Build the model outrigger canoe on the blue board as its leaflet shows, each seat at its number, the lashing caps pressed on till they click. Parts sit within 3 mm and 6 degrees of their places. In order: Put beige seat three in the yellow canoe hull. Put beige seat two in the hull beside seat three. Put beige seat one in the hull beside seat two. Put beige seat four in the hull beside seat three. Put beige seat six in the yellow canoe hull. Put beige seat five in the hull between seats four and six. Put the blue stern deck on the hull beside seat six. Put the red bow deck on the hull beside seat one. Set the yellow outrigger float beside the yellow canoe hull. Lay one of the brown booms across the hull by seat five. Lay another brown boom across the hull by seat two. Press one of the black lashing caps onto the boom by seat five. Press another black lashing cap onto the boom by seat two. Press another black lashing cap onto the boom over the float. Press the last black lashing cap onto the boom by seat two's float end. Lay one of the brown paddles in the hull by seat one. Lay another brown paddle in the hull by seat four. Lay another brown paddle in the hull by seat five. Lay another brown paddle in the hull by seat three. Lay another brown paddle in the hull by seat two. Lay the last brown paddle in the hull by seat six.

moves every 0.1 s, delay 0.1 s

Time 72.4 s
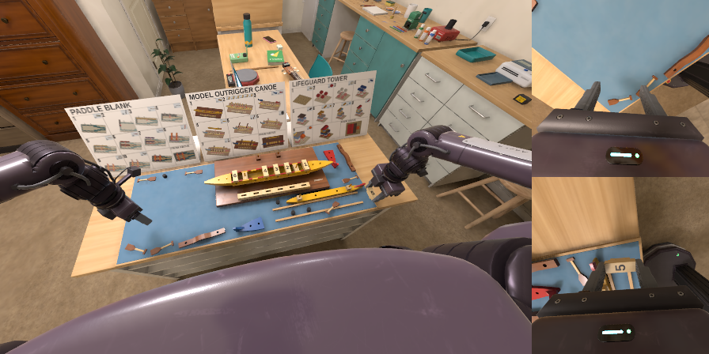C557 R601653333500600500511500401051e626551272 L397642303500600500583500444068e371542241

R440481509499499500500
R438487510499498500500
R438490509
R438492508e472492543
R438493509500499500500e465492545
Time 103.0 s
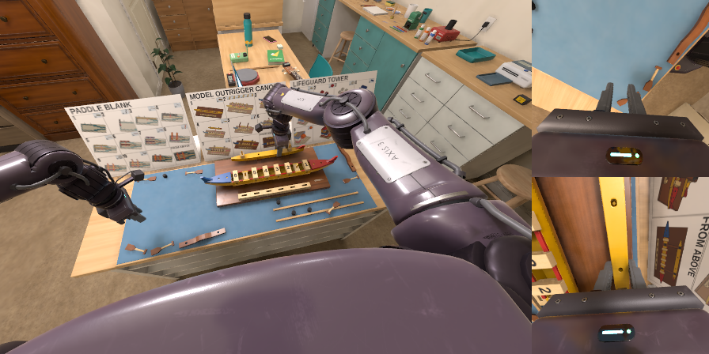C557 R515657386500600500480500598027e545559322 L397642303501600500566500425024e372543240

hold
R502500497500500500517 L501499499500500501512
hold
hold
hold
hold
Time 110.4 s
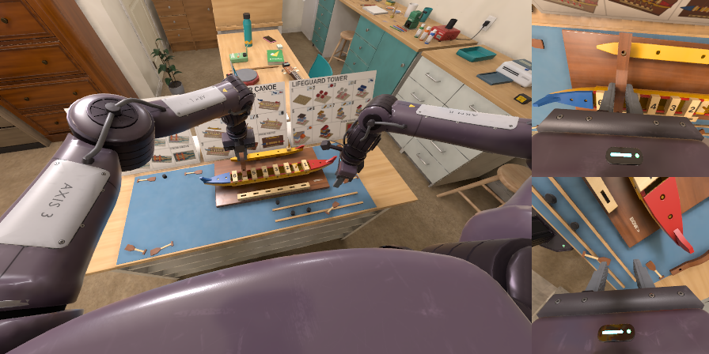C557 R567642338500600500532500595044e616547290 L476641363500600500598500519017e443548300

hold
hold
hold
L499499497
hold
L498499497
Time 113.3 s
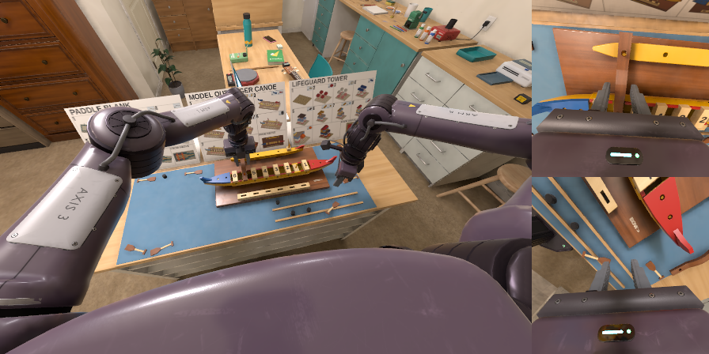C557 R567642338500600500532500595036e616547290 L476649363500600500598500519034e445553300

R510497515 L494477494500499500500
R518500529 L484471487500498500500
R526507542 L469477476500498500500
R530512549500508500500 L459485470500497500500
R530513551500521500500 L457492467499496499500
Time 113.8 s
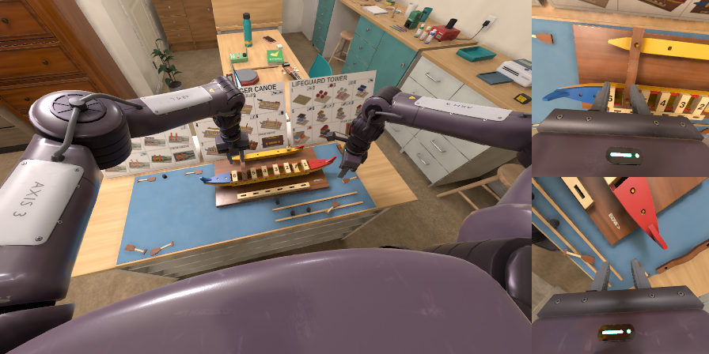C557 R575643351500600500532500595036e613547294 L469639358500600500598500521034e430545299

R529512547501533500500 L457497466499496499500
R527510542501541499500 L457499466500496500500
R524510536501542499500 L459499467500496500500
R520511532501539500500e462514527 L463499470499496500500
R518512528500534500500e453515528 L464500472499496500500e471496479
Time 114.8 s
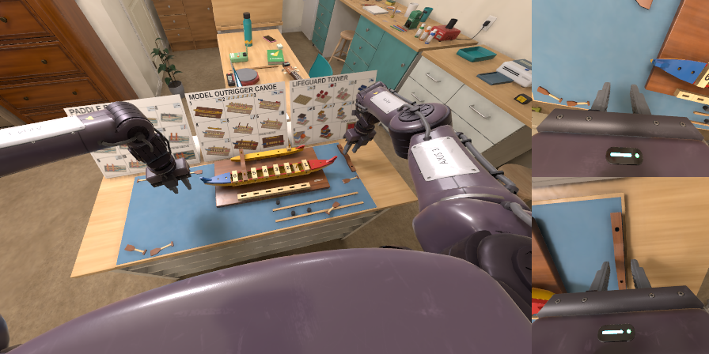C557 R597658387500600500597500522036e579563317 L423637322500600500593499537034e381541263

L458500466499496500500
L458502468499496500500
L460504470500497501500e487503463
L468509475500498501500
L479512483
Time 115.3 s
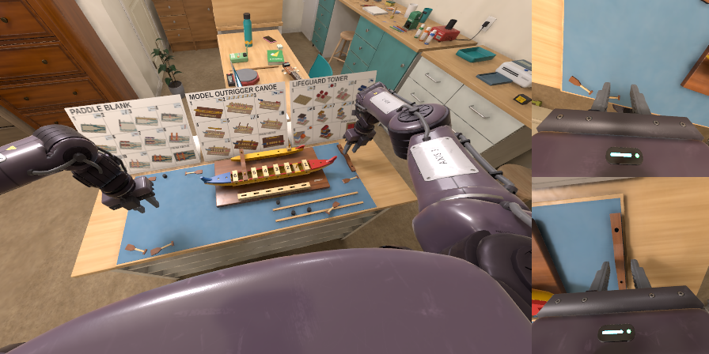C557 R598658387500600500598500522036e579563318 L401639306500600500590500543034e372544241

L490509491
L497503497
hold
hold
hold
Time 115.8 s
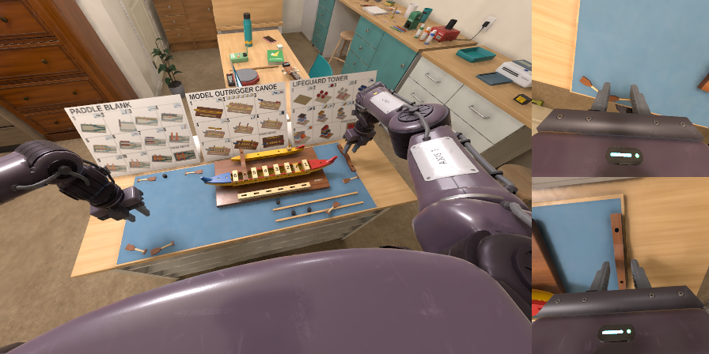C557 R598658387500600500598500522036e579563317 L397642303500600500590500543034e371545239

hold
L501499500
L501499501
hold
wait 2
R499505496
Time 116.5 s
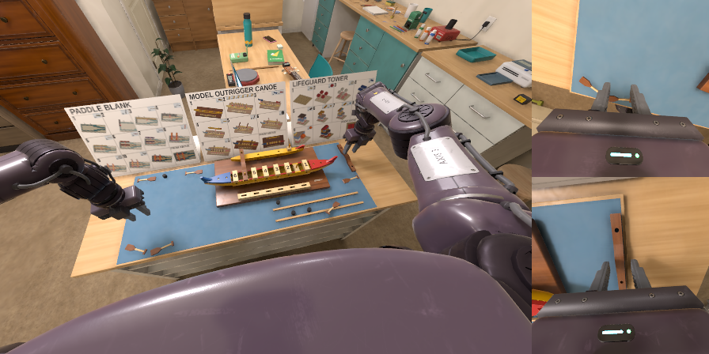C557 R598658387500600500598500522036e579563317 L397642303500600500590500543034e371545240

R499511496
R499513496500501500500
R499512497
R499509496
R499505497
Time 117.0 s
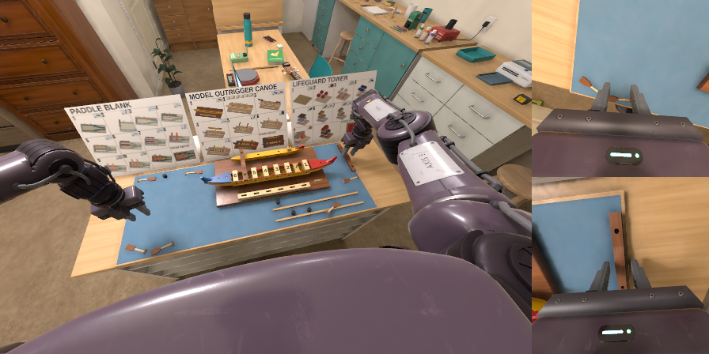C557 R598664387500600500598500521036e575568317 L397642303500600500590500543034e371545240

R500502497
hold
hold
hold
hold
R499498496
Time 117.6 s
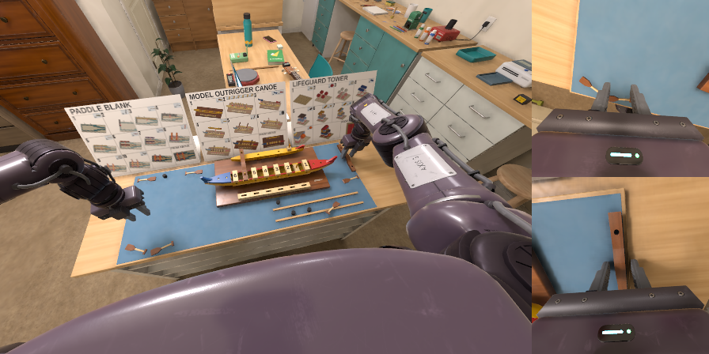C557 R597666387500600500598500521036e574570317 L397642303500600500590500544034e371545240

R499498495
hold
hold
hold
R499498496500499500464
hold
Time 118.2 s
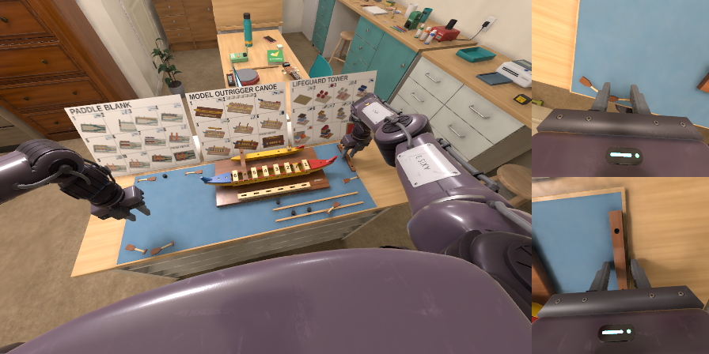C557 R597666387500600500598500522036e576569317 L397642303500600500590500543034e371545240

R500499497
hold
hold
hold
hold
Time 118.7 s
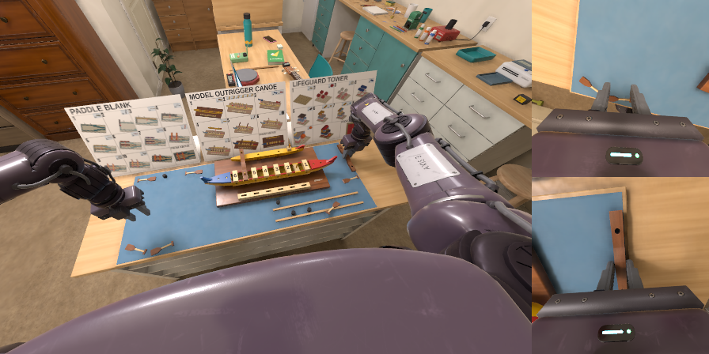C557 R597666387500600500597500522017e575569317 L397642303500600500590500543034e371545240

hold
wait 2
R499483496500501500500
R497466496
R491455495
R483452492
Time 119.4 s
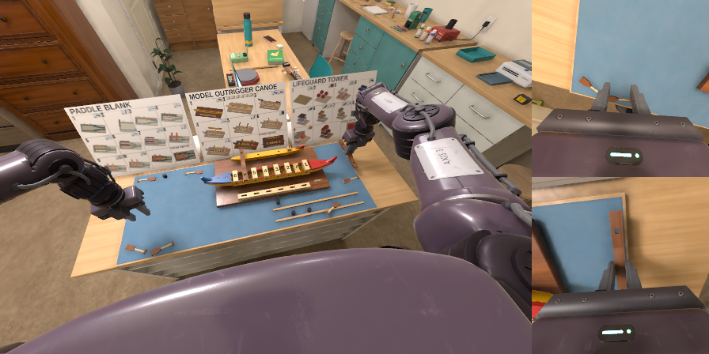C557 R596657387500600500598500521017e580563317 L397642303500600500590500543034e371545239

R474454491
R465460491
R457468490e502478499
R453476490500501500500e497477501
R451482489e491482504
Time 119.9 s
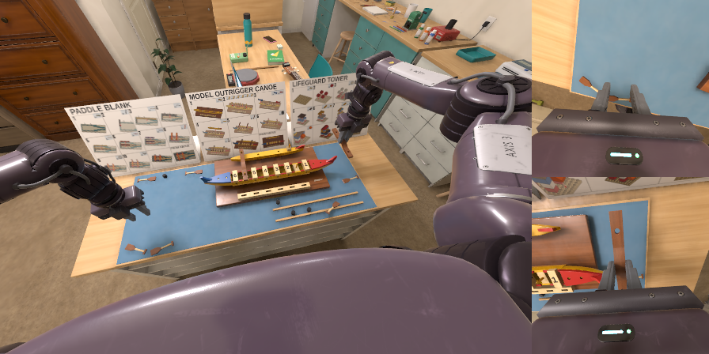C557 R579635383500600500598499521017e593547313 L397642303500600500590500543034e371545240

R450487488e487487506
R449491488e483491508
R449494489499501501500e478493510
R448497490e475495511
R449501489
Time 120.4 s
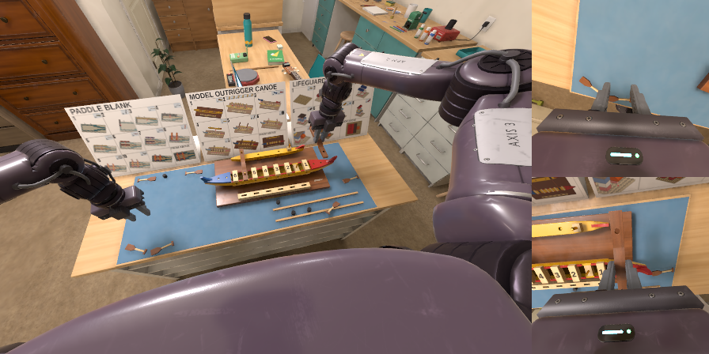C557 R551630378500600500598500520017e587540315 L397642303500600500590500543034e371545240

R452509489
R459517491
R475521494
R490521497
R499515498
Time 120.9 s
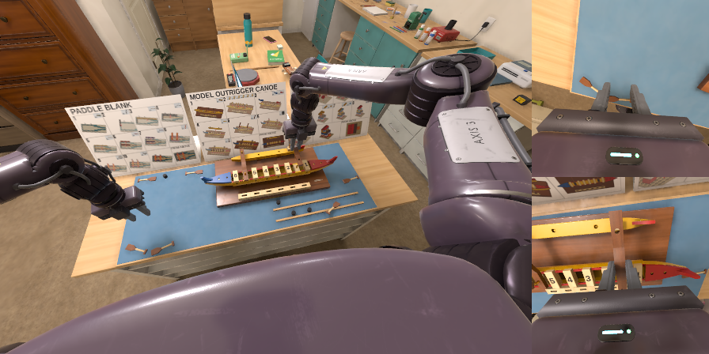C557 R530638374500600500598500520017e576543320 L397642303500600500590500543034e372545240

R501507499
hold
L501499499
hold
hold
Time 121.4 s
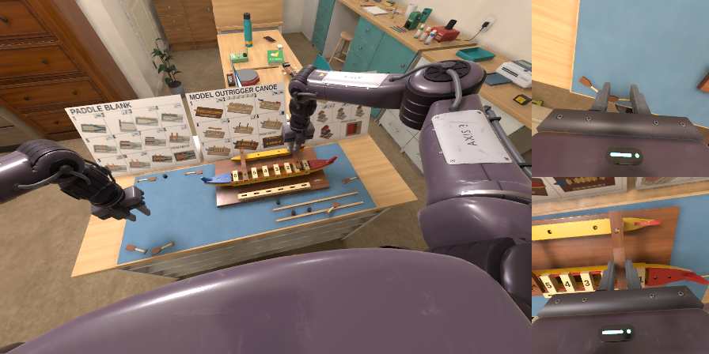C557 R530641374500600500598500520017e575545320 L397642303500600500590500544034e372545240

hold
hold
R502500499
R502500500
R502500500
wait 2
R501501499
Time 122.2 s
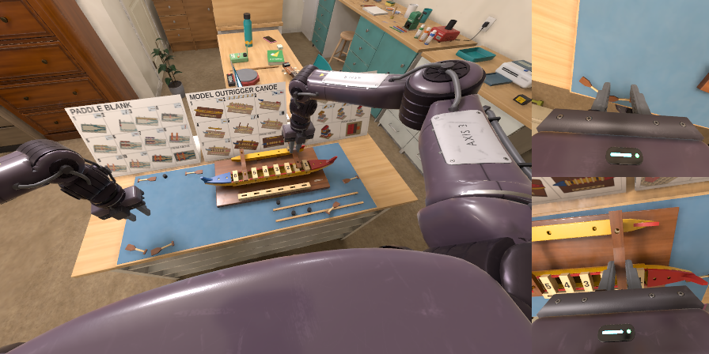C557 R530641374500600500598500520017e575545320 L397642303500600500590500543034e372545240

R501503499
R501504499
R501503499
R501503499
R501505499
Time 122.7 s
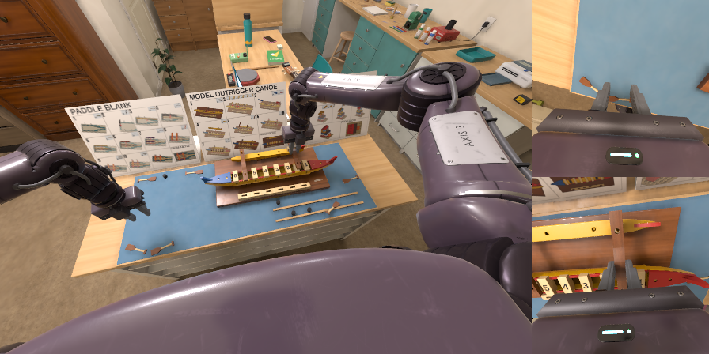C557 R530643374500600500598500520017e575546320 L397642303500600500590500543034e372545240

R502508499
R502511499
R501510499
R501508499
R501504498
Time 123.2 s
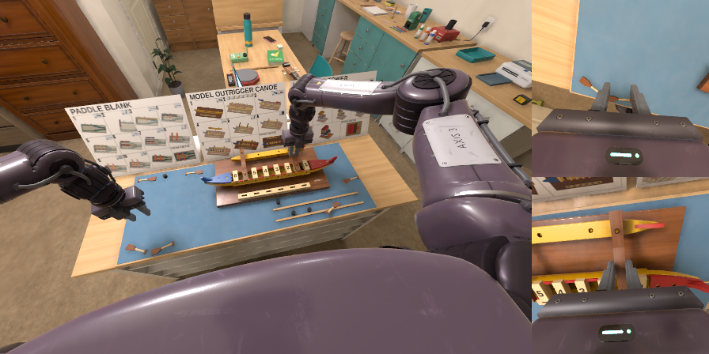C557 R530648374500600500598500520017e573549321 L397642303500600500590500543034e372545240

R501501498
hold
hold
R501500499500500500517
hold
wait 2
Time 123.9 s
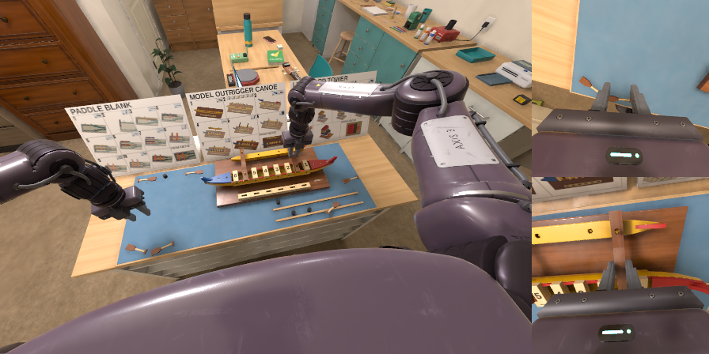C557 R530649374500600500598500520017e573549321 L397642303500600500590500544034e372545240

hold
hold
R500492495
R498480488
R493477476
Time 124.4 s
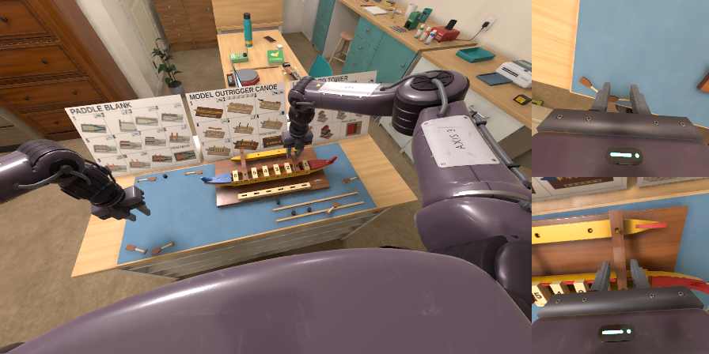C557 R530648373500600500598500520034e574549320 L397642303500600500590500543034e372545240

R487485460
R484495450500499500500e513496495
R482500448e508498497 Le501500504
R482505448
R482509449
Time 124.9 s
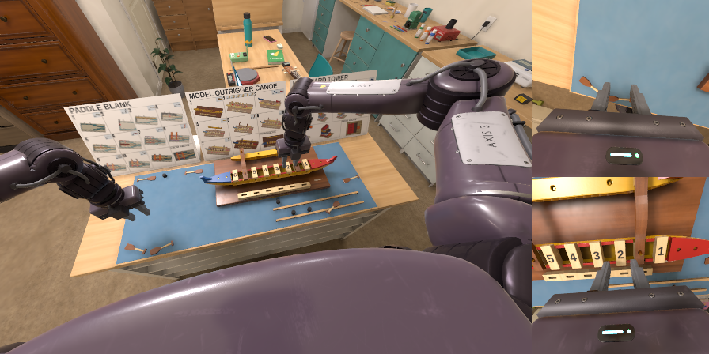C557 R522642350500600501598500521034e583545318 L397642303500600500590500544034e372544240

R485518451499499500500
R486525457
R489531467
R495531482
R499523493
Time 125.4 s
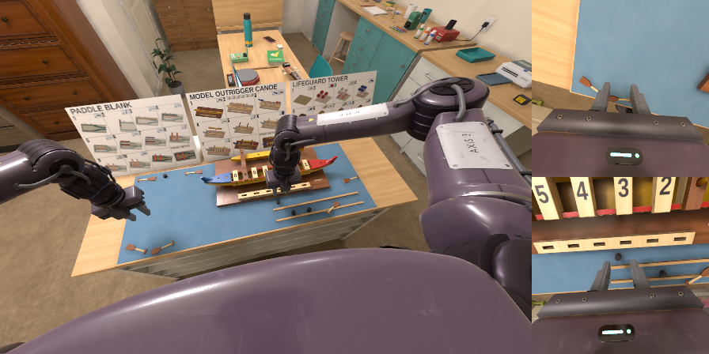C557 R514653329500600500598500521034e580552319 L397642304500600500590500543034e372545240

R501510498
R501502499
hold
hold
R501506499
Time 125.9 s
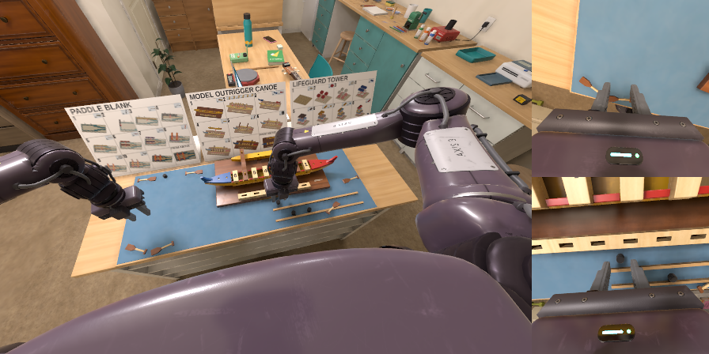C557 R514659327500600500598500521034e579556319 L397642303500600500590500543034e372545240

R501512499
R501514499
R501513500
R501511500e492502502
R500507499e493500502
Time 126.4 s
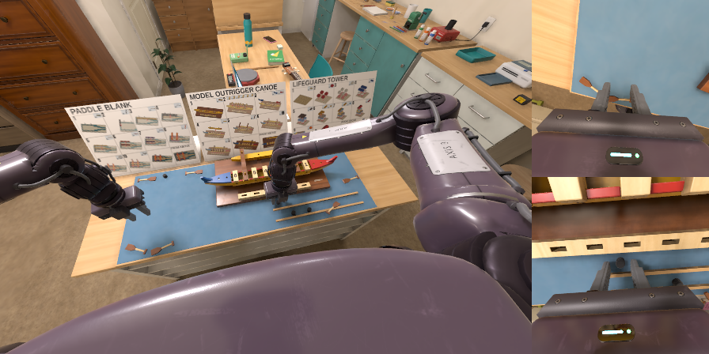C557 R514666327500600500598500521034e577559319 L397642303500600500590500543034e372545240

R501503499e496501501
Re499502500
hold
hold
R501499499500500500466
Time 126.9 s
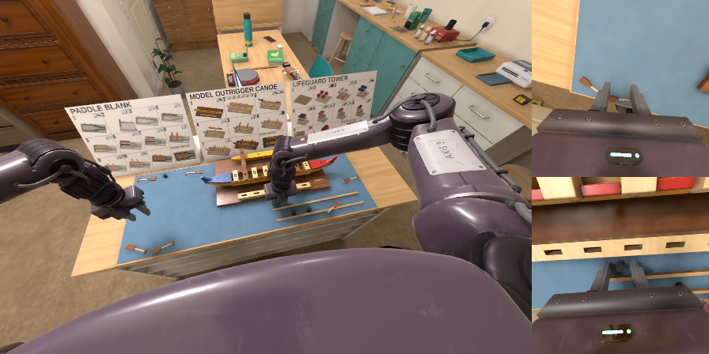C557 R514667327500600500598500521034e577559319 L397642303500600500590500544034e372545240

hold
hold
hold
hold
hold
hold
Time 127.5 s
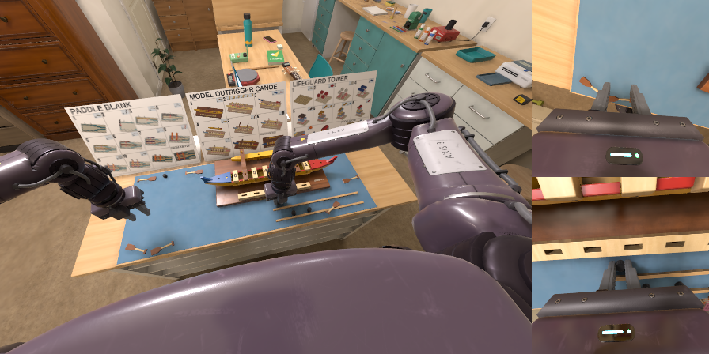C557 R514667327500600500598500521015e577559319 L397642303500600500590500543034e372545240

hold
R499485501
R496470503
R488462507
R479462513
R471466519500501499500
